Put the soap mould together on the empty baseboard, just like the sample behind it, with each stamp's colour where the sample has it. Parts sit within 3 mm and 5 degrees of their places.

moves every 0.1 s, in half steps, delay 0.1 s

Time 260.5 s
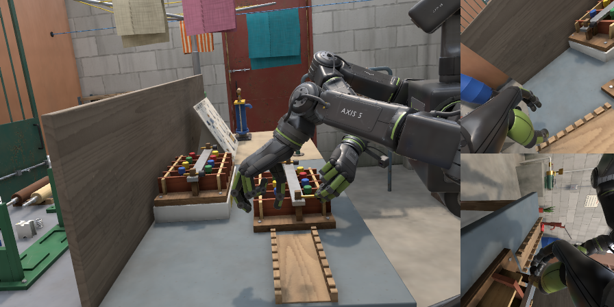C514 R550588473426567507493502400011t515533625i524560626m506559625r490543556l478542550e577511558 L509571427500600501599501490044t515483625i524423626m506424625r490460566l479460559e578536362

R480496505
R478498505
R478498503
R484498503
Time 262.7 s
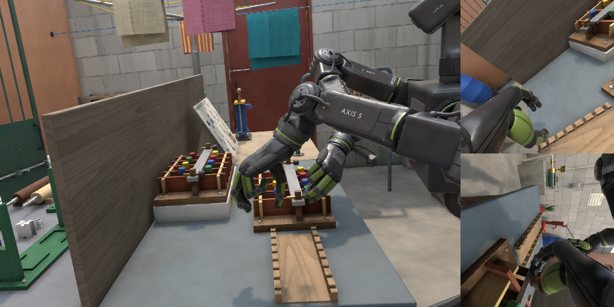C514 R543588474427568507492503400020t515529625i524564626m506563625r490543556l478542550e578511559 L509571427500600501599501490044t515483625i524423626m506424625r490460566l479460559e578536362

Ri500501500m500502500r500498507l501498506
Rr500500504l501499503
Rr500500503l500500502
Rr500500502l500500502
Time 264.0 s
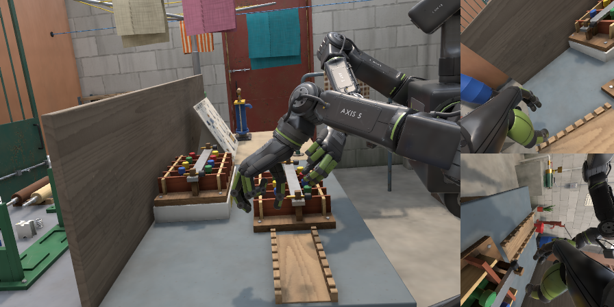C514 R545571474427568507492503400050t515515625i524579626m507579626r490540566l479539560e589495559 L509571427500600501599501490044t515483625i524423626m506424625r490460566l479460559e578536362

R534466497e528468497
R532494499e506490496
R520504501e498498496
Re500498498
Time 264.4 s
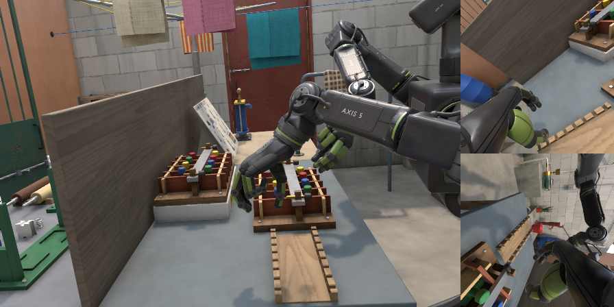C514 R551567474427568507492503400050t515514625i524579626m507579626r490540566l479539560e592491559 L509571427499600501599501490044t515483625i524423626m506424625r490460566l479460559e578536362

hold
hold
hold
hold
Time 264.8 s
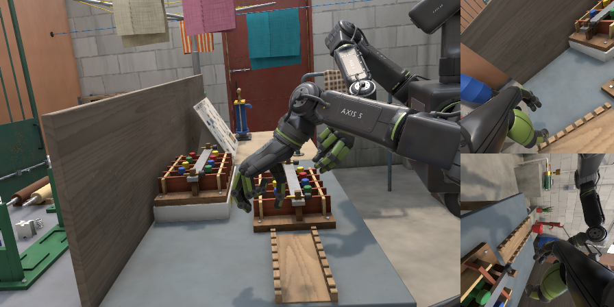C514 R551567474427568507492503400050t515514625i524579626m507579626r490540566l479539560e592491559 L509571427500600501600501490044t515483625i524423626m506424625r490460566l479460559e578536362

hold
hold
hold
hold
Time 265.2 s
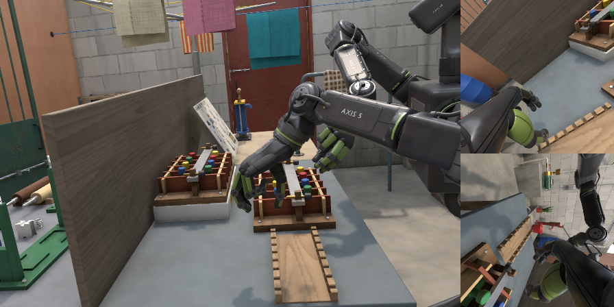C514 R551567474427568507492503400050t515514625i524579626m507579626r490540566l479539560e592491559 L509571427500600501599501490044t515483625i524423626m506424625r490460566l479460559e578536362

done
